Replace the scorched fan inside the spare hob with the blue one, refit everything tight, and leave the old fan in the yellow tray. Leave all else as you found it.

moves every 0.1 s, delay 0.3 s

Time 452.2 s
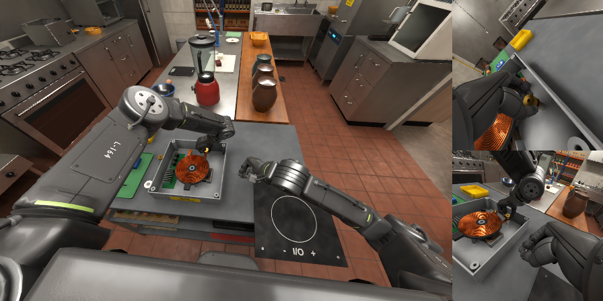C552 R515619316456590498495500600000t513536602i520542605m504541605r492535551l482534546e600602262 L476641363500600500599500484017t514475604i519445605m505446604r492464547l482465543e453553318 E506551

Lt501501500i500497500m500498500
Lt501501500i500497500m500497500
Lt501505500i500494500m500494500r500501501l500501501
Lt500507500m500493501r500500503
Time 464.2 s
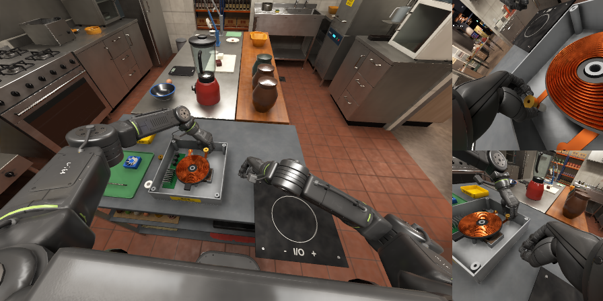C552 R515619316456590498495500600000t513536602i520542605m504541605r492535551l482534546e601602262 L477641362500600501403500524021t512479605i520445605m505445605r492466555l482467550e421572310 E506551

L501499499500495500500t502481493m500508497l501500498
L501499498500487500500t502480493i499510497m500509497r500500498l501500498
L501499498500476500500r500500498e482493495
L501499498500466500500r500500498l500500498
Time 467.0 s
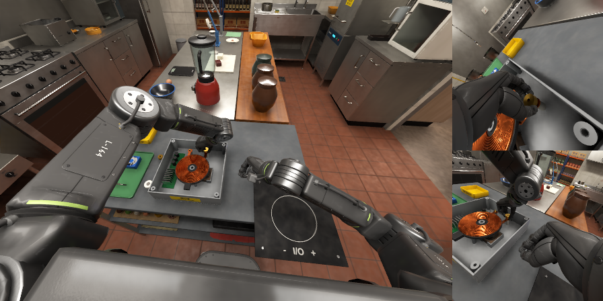C552 R515618316456590498495500600000t513536602i520542605m504541605r492535551l482534546e600602262 L476641363500600500596500470017t513475604i520445605m505446604r492464547l482465543e448554318 E506552

Lt501500500i500499500m500499500
Lt501501500
Lt501501500i500498500m500498500
Lt501501500i500497500m500498500
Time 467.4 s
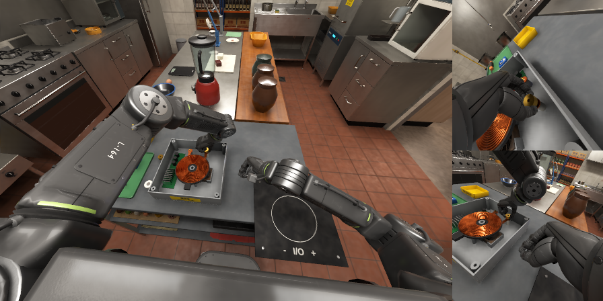C552 R515619316456590498495500600000t513536602i520542605m504541605r492535551l482534546e601602262 L477641363500600500599500488018t512476604i520445605m505446604r492464547l482465543e455553318 E506552

Lt501504500i500495500m500495500
Lt500508500i500494500m500492500r500502502l500500502
Lt500507500m500494500r500502505l501502504
Lm500497501r500501504l501502505
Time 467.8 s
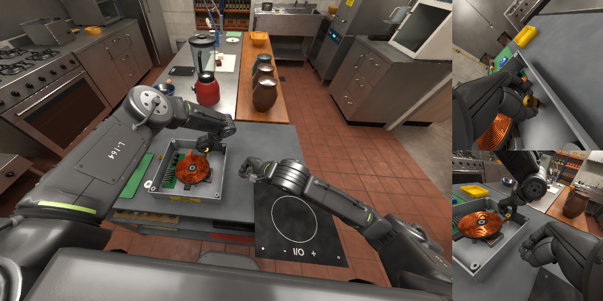C552 R515619316456590498495500600000t513536602i520542605m504541605r492535551l482534546e601602262 L477641363500600500599500489023t513478604i520442605m505443604r492464547l482465543e456553317 E506551

L499499499m500499501r500500503l500501503
L499495499500508500500r500500502l500500502
L499489499500520500500
L499484499500538500500r500500502l500500501
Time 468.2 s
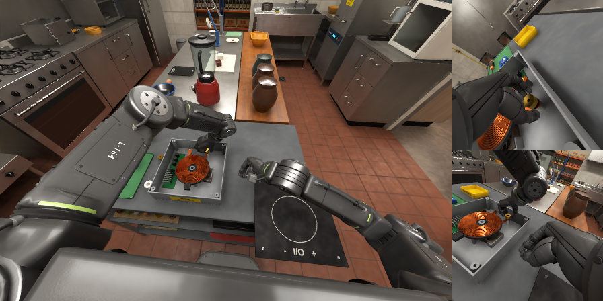C552 R515619316456590498495500600000t513536602i520542605m504541605r492535551l482534546e601602262 L477641362500600500599500489036t513485604i520437605m505437605r492466551l482466547e456553317 E506552

L499482498500554500500l500500501e462472499
L499484498500565500500r500500502e449478497
L500487498500571499500r500500502e433492493
L501491498500573499500l501501501e424509488
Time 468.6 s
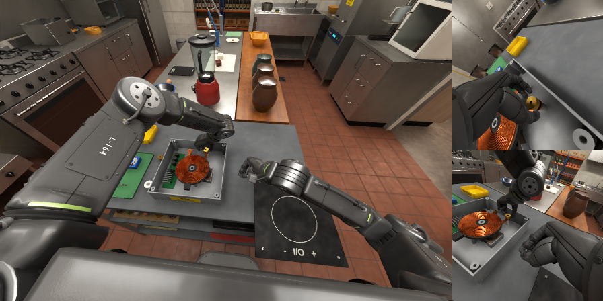C552 R515619316456590498495500600000t513536602i520542605m504541605r492535551l482534546e601602261 L477638363500600500593500464036t513485604i520437605m505436605r492466553l482466548e452549318 E506551

L501495498500573499500e420524482
L500497499501573499500e427525478
L498497499502573499500e440518477
L497498499502570499500e458507480
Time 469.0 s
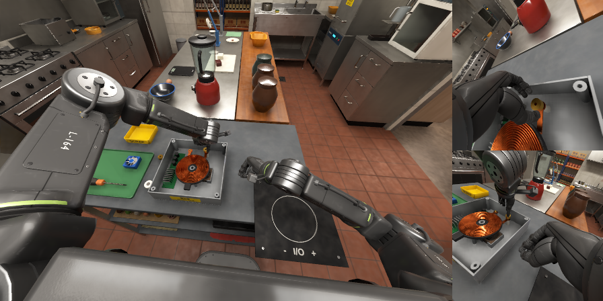C552 R515618316456590498495500600000t513536602i520542605m504541605r492535551l482534546e601602262 L477634362500600498541498409036t513485604i520437605m505436605r492466555l482467549e434544316 E506552

L498499498501565499500e475498487
L499499499501559499500e496486497
L500499502501549498500e499496499
L500499505502541498500
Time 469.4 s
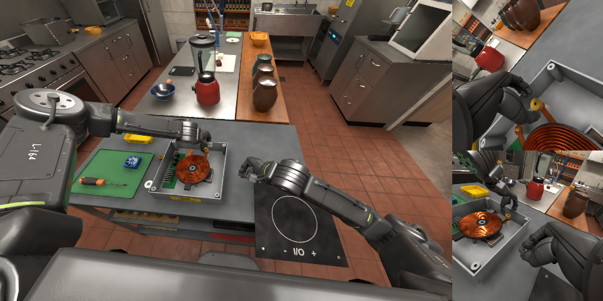C552 R515619316456590498495500600000t513536602i520542605m504541605r492535551l482534546e601602262 L477634362498600498464498407036t513485604i520437605m505436605r492466556l482467550e414550310 E506551

L500500504502536498500e489535493
L500502501501538498500e491548492
L499507499501548499500
L499512498500557499500
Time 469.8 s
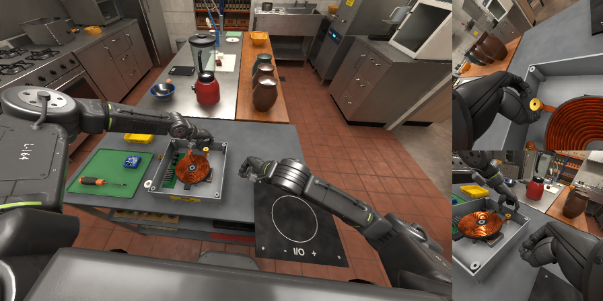C552 R515618316456590498495500600000t513536602i520542605m504541605r492535551l482534546e601602262 L477634362498600499421498439036t513485604i520437605m505436605r492466556l482467550e411548309 E506552

L500515498500557498500
L502516498500549497500
L502511498500532497500
hold
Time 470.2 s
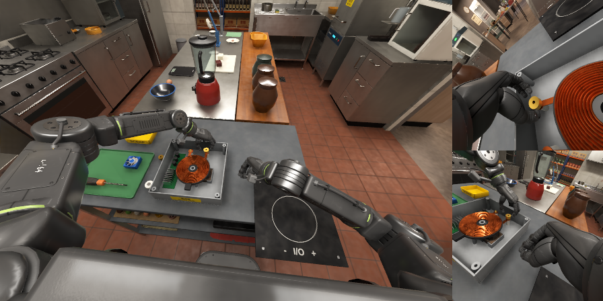C552 R515619316456590498495500600000t513536602i520542605m504541605r492535551l482534546e601602262 L477638363497600500401497487036t513485604i520437605m505436605r492466556l482467550e412564307 E506551

L500501498501507500500
L500500498
hold
hold
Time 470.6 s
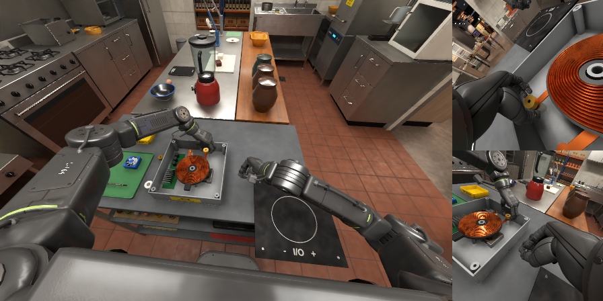C552 R515619316456590498495500600000t513536602i520542605m504541605r492535551l482534546e601602261 L477641362500600500402500522036t513485604i520437605m505436605r492466556l482467550e420572309 E506551

Lt500497500i500502500m500503500
Lt500492500i500507500m500508500
Lt500493500m500506500
Lt500494499i500502500m500503499r500500499
Lt499500500i500500501m500502500r499500500
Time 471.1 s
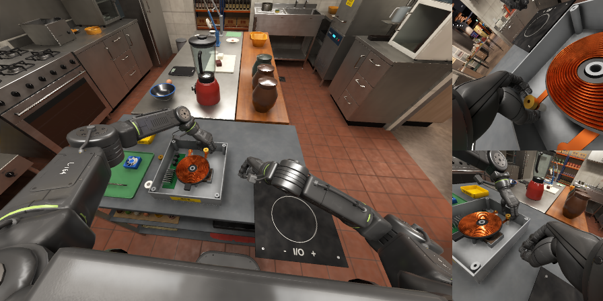C552 R515619316456590498495500600000t513536602i520542605m504541605r492535551l482534546e601602261 L477641362500600501403500523034t513484604i520437605m505438605r492466556l482467550e421572310 E506551

Lt500502500i500504500m500505500r499500500
Li500504500m500504500r500500501
Lt500501500i500504500m500502500
Lt501491498i499503499m500503498r500500499l500500499
Lt501483496i499507498m500507497r500500497l500500498
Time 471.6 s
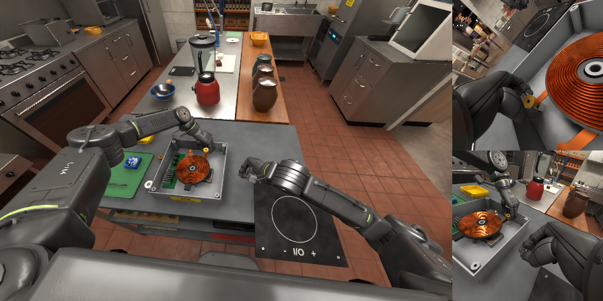C552 R515619316456590498495500600000t513536602i520542605m504541605r492535551l482534546e601602261 L477641363500600501403500523023t513479604i520442606m505444605r491466555l482467550e421572310 E506552

Lt501481495i499508497
Lt501484495m500507497l501500498
Lt501483495i499510497m500509497r500500498l501499498
Lt502482494i498510497r500500498
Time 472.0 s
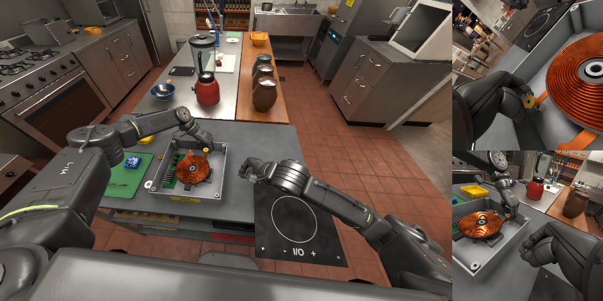C552 R515619316456590498495500600000t513536602i520542605m504541605r492535551l482534546e601602261 L477641363500600501403499523019t513477604i520446605m505446605r491466555l482467549e421572310 E506552

Lm500510496r500500498l500500498
Lt502481494r500500498l500500498
Lr500500498
Lt502480494m499510496r500500498l500500498
Lt502480493i499511497r500499498l500499498
L500499498500499500500
L500499498500493500500
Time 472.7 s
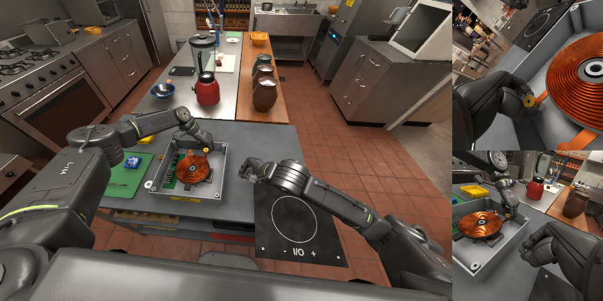C552 R515619316456590498495500600000t513536602i520542605m504541605r492535551l482534546e601602261 L477641362500600501403500523017t513477604i520446605m505447605r492467550l482467545e421572310 E506551

L500499499500484500500
L500499499500474500500r500499499l500499500e480493494
L500499499500466500500
L500499499500459500500
L500499499500455500500e480476495
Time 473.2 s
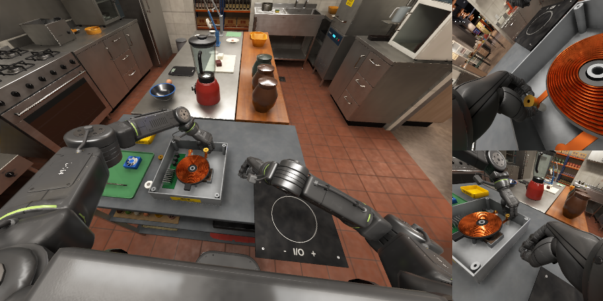C552 R515619316456590498495500600000t513536602i520542605m504541605r492535551l482534546e601602261 L477641362499600500401499517017t513476604i521447605m505447605r492466548l482466543e419572309 E506551

L500499499500456499500
L500499498501458499500i497510496r499499499
L500499498500461498500e501469504
L501499497500462498500e498488500
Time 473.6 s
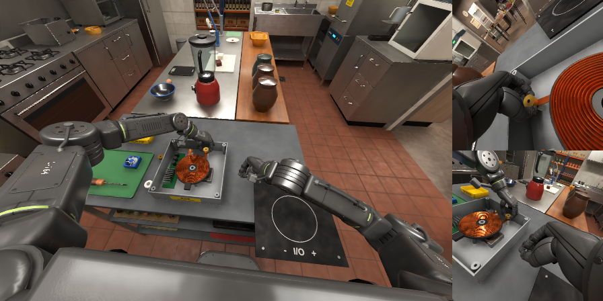C552 R515618316456590498495500600000t513536602i520542605m504541605r492535551l482534546e601602262 L477641363498600500403498475016t513476604i521447605m505447605r492465548l482465543e412566307 E506551

L501499497500461498500
L501499498500458499500
L500498499501454499500
L500498500502451500500
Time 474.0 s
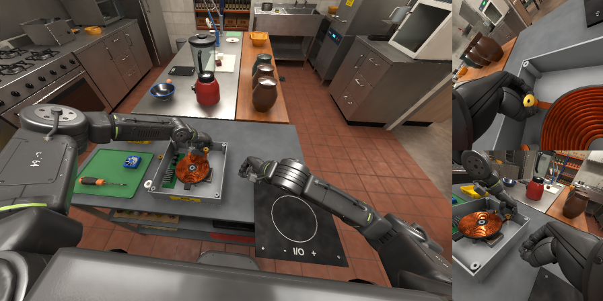C552 R515618316456590498495500600000t513536602i520542605m504541605r492535551l482534546e601602262 L476641363498600500423498436017t513476604i520446605m505447605r491464547l482465543e410557308 E506551

L500499500501449500500e513521503
L500499500501449500500t506482494i498512496
L499499500500449500500
L500499499500449500500e532509513
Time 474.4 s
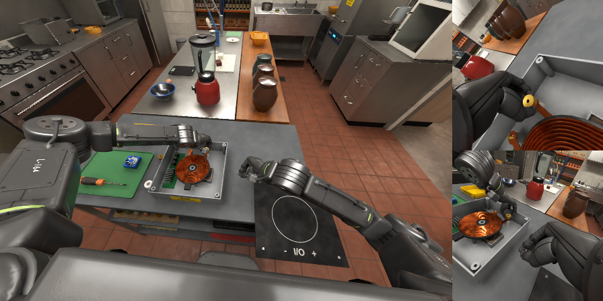C552 R515618316456590498495500600000t513536602i520542605m504541605r492535551l482534546e601602262 L477640362499600499461499408017t511475603i520446605m505445606r491464547l482465543e409564306 E506551

L500499499500449500500e538498517
L501499498500450500500e544488520
L501499498499450501500e552474522
L501499498499450501500e559464521
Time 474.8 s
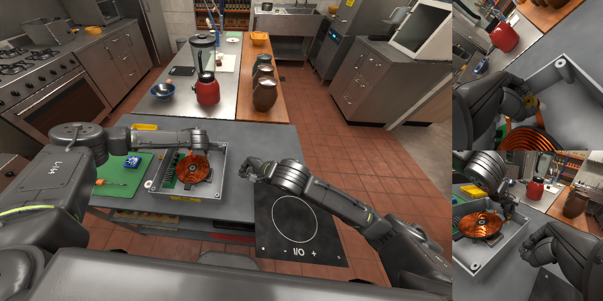C552 R515619316456590498495500600000t513536602i520542605m504541605r492535551l482534546e601602262 L477641363500600500515500401017t513476604i521446605m505447605r491464547l482465543e416569308 E506552

L500499499499450501500e562462517
L500498499500449501500e564469512
L500498499500449501500e560479506
L500498499500451501500e557487502
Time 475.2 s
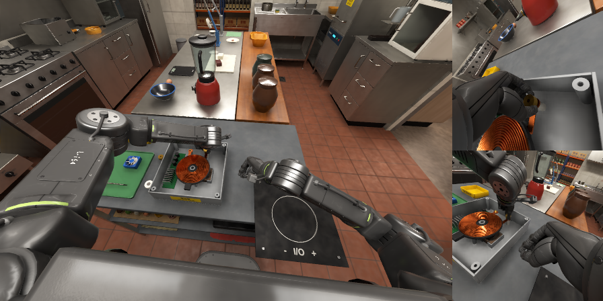C552 R515619316456590498495500600000t513536602i520542605m504541605r492535551l482534546e601602262 L477641362501600499564499423016t514475604i521446605m504447605r491464547l482465543e431563315 E506552

L500498499500454501500t501481493e553492498
L501498499500461500500e545498497
L501498499500468500500e536502496
L501498499499479500500
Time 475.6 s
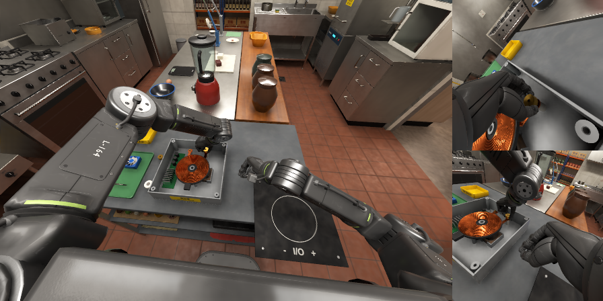C552 R515619316456590498495500600000t513536602i520542605m504541605r492535551l482534546e600602262 L476641363500600500595500467016t515476604i521446605m504447605r491464547l482465543e448554318 E506551

L501498498499488500500e515503497
hold
hold
hold
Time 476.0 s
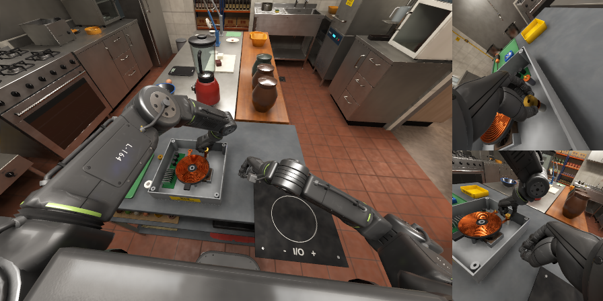C552 R515618316456590498495500600000t513536602i520542605m504541605r492535551l482534546e600602262 L476641363500600500600500504016t514476604i520447605m504448605r491464547l482465543e460553317 E506551

hold
hold
hold
L500498499
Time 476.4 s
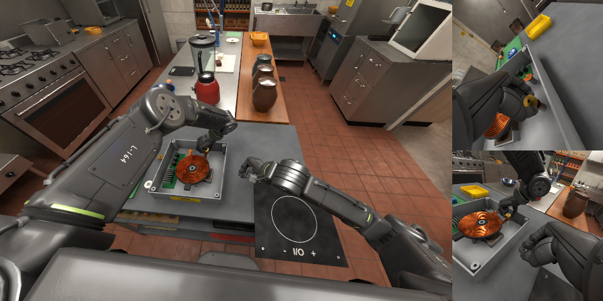C552 R515619316456590498495500600000t513536602i520542605m504541605r492535551l482534546e601602261 L477641362500600500600500509016t514476604i521447605m504448605r491464547l482465543e462553316 E506551

L500496499
hold
Lt500480493i498510497
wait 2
L499494499
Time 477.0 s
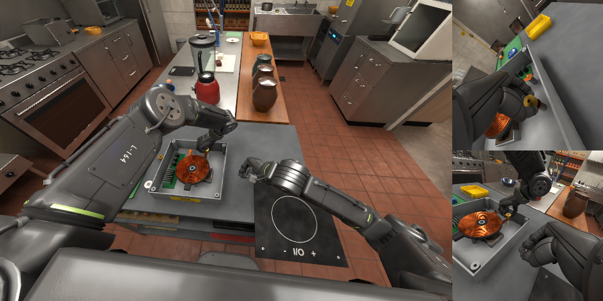C552 R515619316456590498495500600000t513536602i520542605m504541605r492535551l482534546e601602261 L477640362500600499600500509016t514476604i521447605m504448605r491464547l482465543e462553316 E506551

Re500500502 L499489499e501490500
L500480499e502483499
L499475498501501499500e497476499
L493472496500505500500e491471499
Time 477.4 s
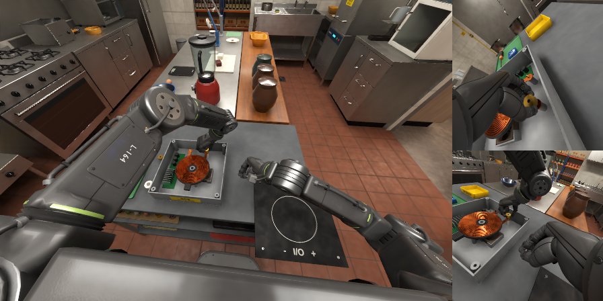C552 R515619316456590498495500600000t513536602i520542605m504541605r492535551l482534546e601602261 L477640362500600499600500509016t513476604i521446605m504447605r491464547l482465543e462552316 E506552

L484473494500512500500e481466499
L471480489500523500500e466464499
L460488485500533500500e451465497
L453495482500539500500t503480493i497511496e439473495
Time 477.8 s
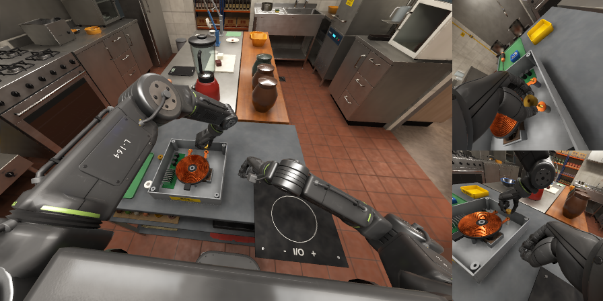C552 R515619316456590498495500600000t513536602i520542605m504541605r492535551l482534546e601602262 L476633362500600500600500507016t512476604i521446605m504447605r491464547l482465543e461545316 E506551

L451498480499542500500e430481491
L451499480499543500500e422490486
L451499479499543499500e415498479
L451499480499544499500e410506470
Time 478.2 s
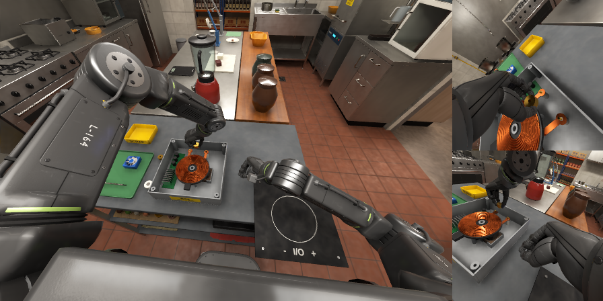C552 R515619316456590498495500600000t513536602i520542605m504541605r492535551l482534546e601602262 L465628359500600500597500477016t512476604i521446605m504447605r491464547l482465543e447533316 E506551

L452499479500544499500e408513460
L452499480501544500500e405522447
L451499480501543500500e410528436
L450499480501543500500e417532425
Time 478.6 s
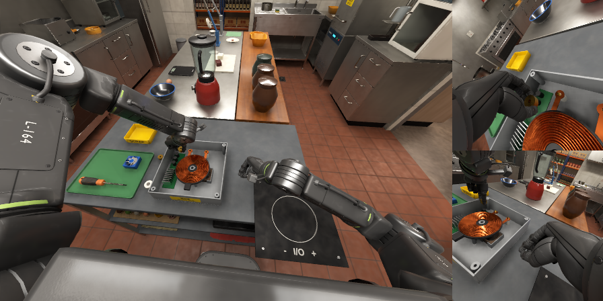C552 R515619316456590498495500600000t513536602i520542605m504541605r492535551l482534546e601602262 L449628353500600499576499435016t513476604i520446605m504447605r491464547l482465543e421530310 E506551

L450501480501543500500e428534417
L454505481501541500500e445534422
L460511484501538500500e463532436
L471523488501527500500e480526463
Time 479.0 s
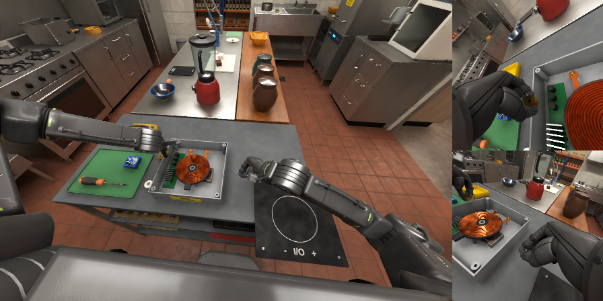C552 R515618316456590498495500600000t513536602i520542605m504541605r492535551l482534546e601602262 L434628347500600498536498407016t513476604i520446605m504447605r491464547l482465543e392538292 E506552

Re500500501 L481535493e494522487
Re499500501 L490544496e502520506
L496548498e507521514
L499542498e507521514
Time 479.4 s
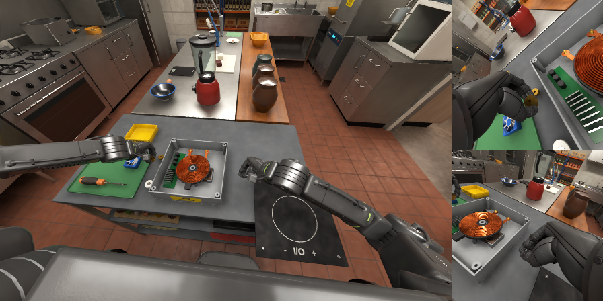C552 R515619317456590498495500600000t513536602i520542605m504541605r492535551l482534546e602602262 L421631343500600499495499400016t513476604i520446605m504447605r491464547l482465543e378548271 E506551

L501534498e506521510
L501523498e504516506
L501515498e504511506
L501508498
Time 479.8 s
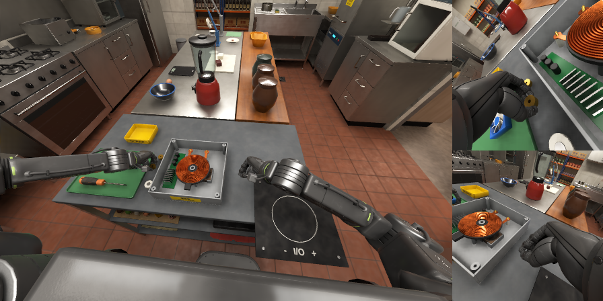C552 R515619316456590498495500600000t513536602i520542605m504541605r492535551l482534546e601602262 L418646342500600499490499401016t513476604i520446605m504447605r491464547l482465543e378555273 E506551

hold
hold
Lt501480493m501509496
hold
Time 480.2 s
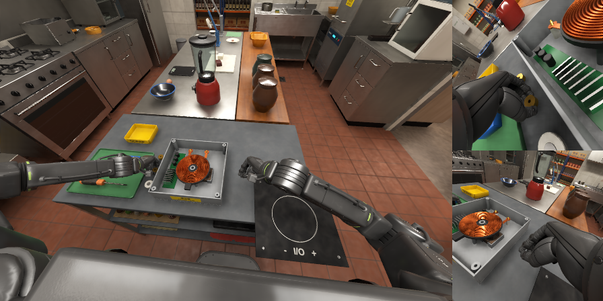C552 R515619316456590498495500600000t513536602i520542605m504541605r492535551l482534546e601602262 L418652342500600499490499401016t513476604i520446605m504447605r491464547l482465543e380559275 E506552

hold
L501499499
hold
hold
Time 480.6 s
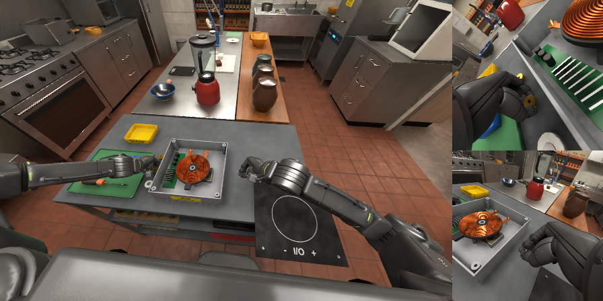C552 R515619317456590498495500600000t513536602i520542605m504541605r492535551l482534546e601602262 L418652342500600499490499401016t513476604i520446605m505447605r491464547l482465543e379559275 E506552

hold
hold
hold
hold
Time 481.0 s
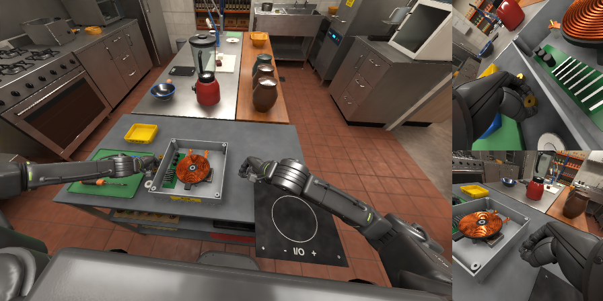C552 R515619317456590498495500600000t513536602i520542605m504541605r492535551l482534546e601602262 L418652342500600499490499401017t513476604i520446605m505447605r491464547l482465543e379559275 E506552

hold
Lt500485496i499508498m500506498
Lt500496499i500502499m500502499
Lt500501500i500499500m500499500
Lt500501500i499498500m500499500
Lt500502500i499498500m500498500
Lt500502500i500498500m500497500
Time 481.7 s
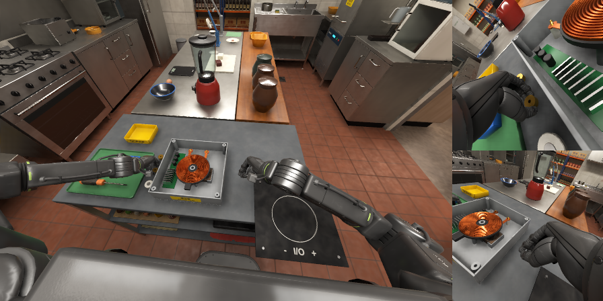C552 R515619316456590498495500600000t513536602i520542605m504541605r492535551l482534546e601602262 L418652342500600499490499401018t512477604i520446605m505447605r491464547l482465543e379559275 E506551

Lt500506500i500494500m500493500r500500501l500500501
Lt500508500i500492500m500490500r500501503l500502502
Li500493500l501502505
Lr500502505l500501503
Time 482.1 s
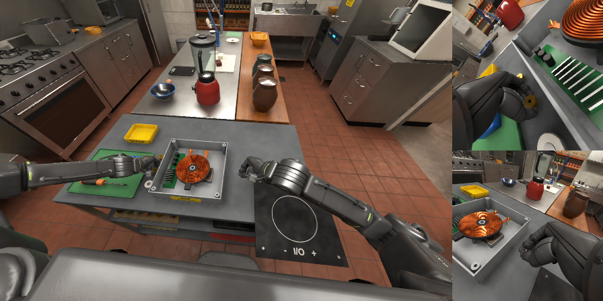C552 R515619316456590498495500600000t513536602i520542605m504541605r492535551l482534546e601602262 L418652342500600499490499401022t512479604i520443605m505444605r491464547l482465543e379559275 E506552

Lr500500503
Li500499500r500500503l500500501
Lr500500503l500500501
Lr500500502
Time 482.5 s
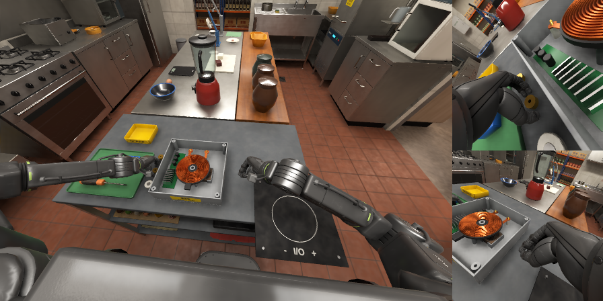C552 R515619316456590498495500600000t513536602i520542605m504541605r492535551l482534546e601602262 L418652342500600499490499401038t512486604i520436605m505435605r491465551l482467547e379559275 E506552

Ll501500501
Lr500500501l501500501
hold
Ll500500501
hold
L500496499
L500485499
L500472499501500500500e493494485
L501457498
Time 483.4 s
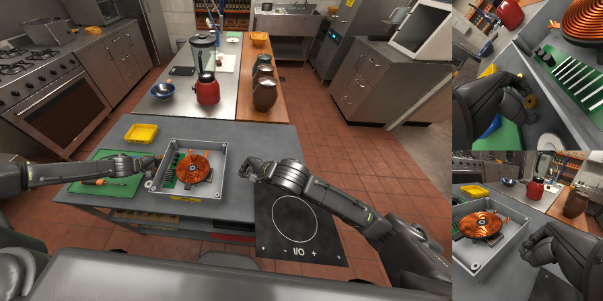C552 R515619316456590498495500600000t513536602i520542605m504541605r492535551l482534546e601602262 L418652342500600499490499401040t512487604i520435605m505435605r491466555l482466549e379559275 E506552

L501447498
L501439498
L501440499
L501456499
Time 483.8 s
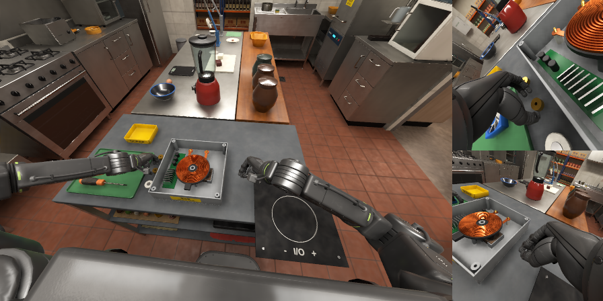C552 R515619316456590498495500600000t513536602i520542605m504541605r492535551l482534546e601602262 L418645342500600500490500401040t512487604i520435605m505435605r491466555l482466549e377557270 E506551

L501475498
hold
hold
hold
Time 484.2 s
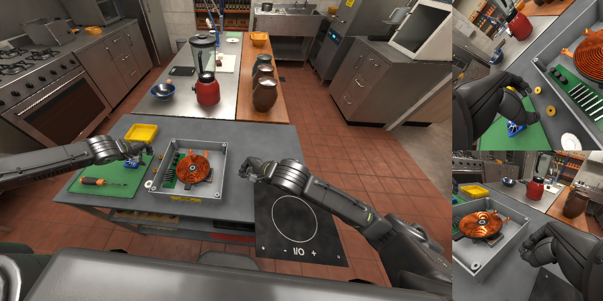C552 R515619317456590498495500600000t513536602i520542605m504541605r492535551l482534546e601602262 L418627342500600500490500401040t512487604i520435605m505435605r491466555l482466549e374554262 E506551

L501499499
hold
Lt500503501i499496501m500505498
Lt500510501i497488501m499517489
Lt501518500i495481500m499527473
Lt500520499i494481498m500523466
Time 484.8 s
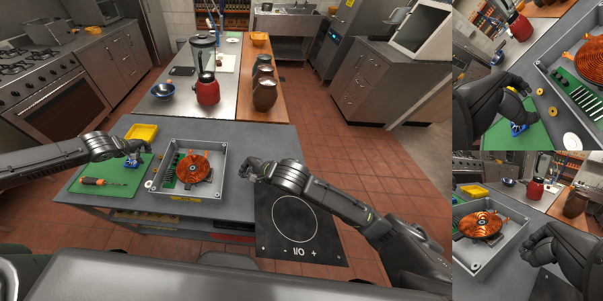C552 R515619316456590498495500600000t513536602i520542605m504541605r492535551l482534546e601602262 L418625342500600500490500401040t512487604i520435605m505435605r491466555l482466549e374554261 E506551

Lm501513472
Lt500508498m501502485
Lm501502494
Lm500500496
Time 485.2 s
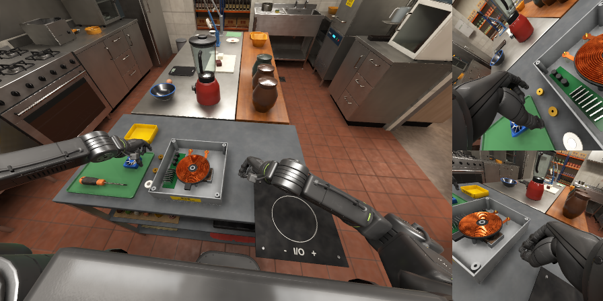C552 R515619316456590498495500600000t513536602i520542605m504541605r492535551l482534546e601602262 L418625342500600500490500401052t513503605i515416606m504460580r491466555l482466549e374554261 E506551

Rm500499499 Lm500500497
Rt501497501i501506502m500497497
Rt500484504i501521504m499491485r500500501l500500501
Rt500466503i498534502m500491470r500500502
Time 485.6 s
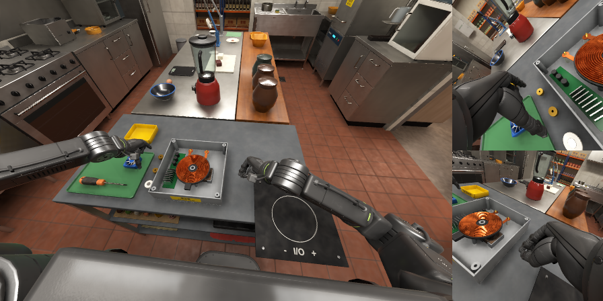C552 R515619316456590498495500600000t513536602i520542605m504541605r492535551l482534546e601602262 L418625342500600500490500401060t512511603i513412604m505464565r491466555l482466549e374554261 E506552

Rt499460500i493539497m500498464
Rt500469498i493528496m501504473r500500502l500500501
Ri494517495l500500501
Rt500491498r500500502l500500501
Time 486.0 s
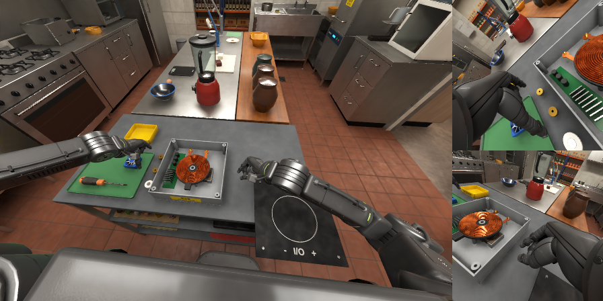C552 R515619316456590498495500600011t513522606i521559609m504532590r492535551l482534546e601602262 L418625342500600500490500401061t512511603i513412604m505463563r491466555l482466549e374554261 E506552

Rt499497499m501501499l500500501
Rl500500501
R496500502500501499500t500504501i500496500r500499501l501499502 L505499499500500499500t500490502i499503501l501501501
R483503510499504497500t500510501i500490500r500499501e482499525 L515498498499500495500t500484501i499509501
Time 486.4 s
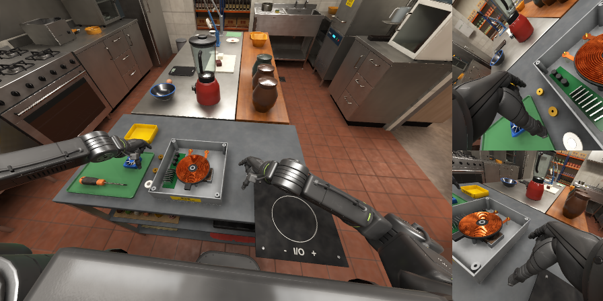C552 R515619316456590498495500600057t513491604i513585605m505536563r492535553l482534548e601602262 L418625342500600500490500401061t512511603i513412604m505463563r491466555l482466549e374554261 E506552

R470505518499506495500t500515501i500490500e471495541 L525498497498499491500t500484501i500511501
R461507524498507494500t500513500i500493499e462490551 L531498497497499488500t500488500i500511500
R457507526498508494500t500508500i500497499e461477558 L533499497497499487500t500495500i500510500
R457507526499508493500t500501500i500499500m500500499e461464561 L535499496497499487500t500496500i500502500m500500499
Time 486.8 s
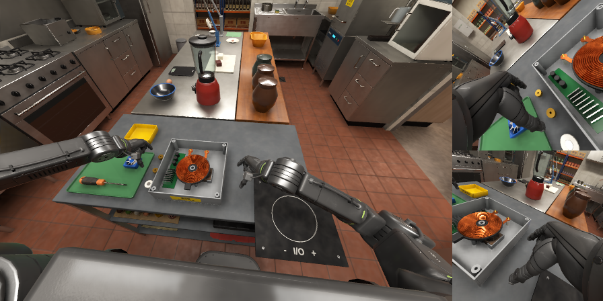C552 R512619318458591498497501600048t513496605i513578607m506536563r492534555l482533550e599602264 L420625342503600499490500401047t513500605i512418605m505463563r491466555l482467550e374554262 E506552

R458506526499508493500t500502500e459454560 L535498495498498487500t500498500i500501500
R459506526499508493500t500501500i500498500e454454553 L536498495498498487500i500501500
R464505523499507494500i500498500e457462540 L532498495498499488500t500499500l500500499
R476503515m500500499r500500499l500500499e469476524 Li500502500m500500499r500500499
